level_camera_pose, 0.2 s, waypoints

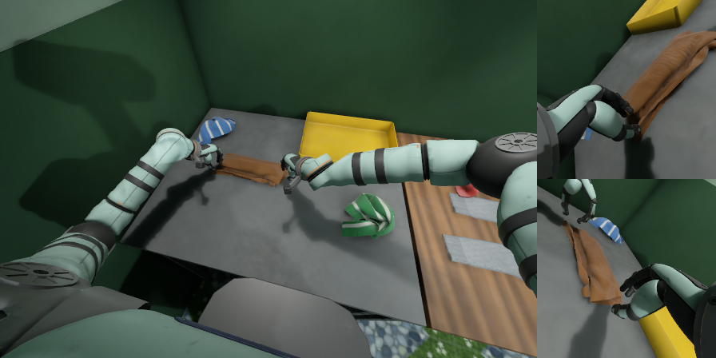R 50 522 398, -12 98 18, -33 -21 92, 25, tips 13 21 104, 18 58 105, 4 58 105. L -205 549 460, 8 100 -5, -44 -1 -90, 23, tips 13 -22 104, 18 -56 105, 3 -60 105. Base. Head 14 49. Camera 1382, -2 81 58, 100 2 0
R512630349488598518467479592025t500500500i500500500m500500500 L449637365508600495456499410023t500500500i500500500m500500500 B500500500 E500500

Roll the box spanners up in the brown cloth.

R505632351491599513478485596024 L449638365508600495456499410025t500502501i500498500m500502500 E499500
